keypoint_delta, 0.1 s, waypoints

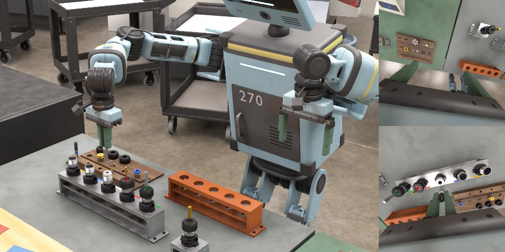R -253 777 1641, 0 100 1, -76 -1 65, 13. L 284 621 1319, 0 100 1, -76 -1 65, 110. Base. Camera 1021, 0 40 92, 100 0 0

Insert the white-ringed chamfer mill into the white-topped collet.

R502500496488500506507500490 L500499501499501499499499499 B500500500
